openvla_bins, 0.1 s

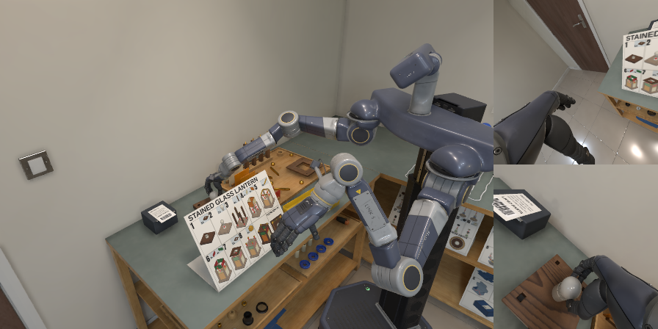R -152 143 1532, 5 87 50, -77 -28 57, 34, tips 12 22 124, 24 73 125, 6 69 124, -10 42 56, -22 41 51. L 129 202 847, 5 87 49, 96 -17 20, 96, tips 15 12 123, 21 -106 124, 4 -106 125, -13 -107 122, -28 -104 102. Base. Camera 963, -4 -87 -49

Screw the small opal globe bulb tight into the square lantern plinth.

128 128 127 128 126 127 51 126 125 129 128 129 128 128 128 128 128 128 128 128 128 128 128 128 128 128 128 128 255 128 128 128 128 128 128 128 128 128 128 128 128 128 128 128 128 128 128
